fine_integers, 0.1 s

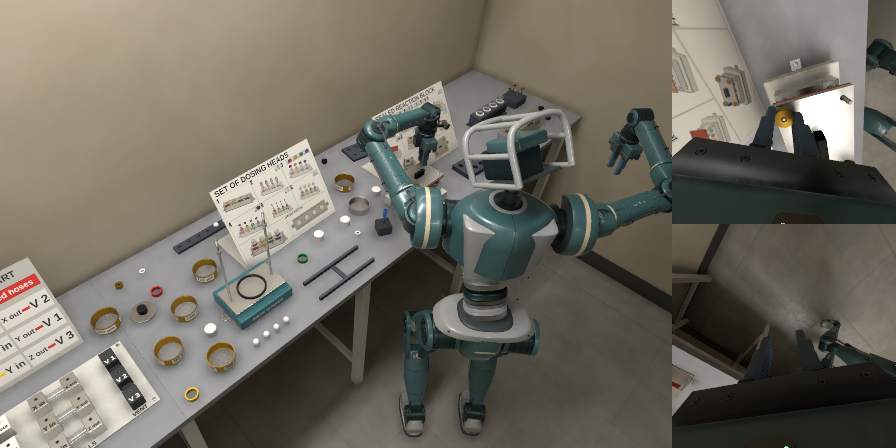R 455 -504 1022, 0 0 -100, -98 -20 0, 33. L 525 170 966, 0 -1 -100, -95 -30 1, 23. Base. Camera -971 407 2094, 71 5 -71, 7 -100 0
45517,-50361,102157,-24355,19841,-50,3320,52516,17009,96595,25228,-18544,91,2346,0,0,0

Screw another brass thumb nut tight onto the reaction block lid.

45499,-50365,102162,-24331,19857,-79,3320,52421,17004,96601,19742,-24357,149,1762,1,0,0
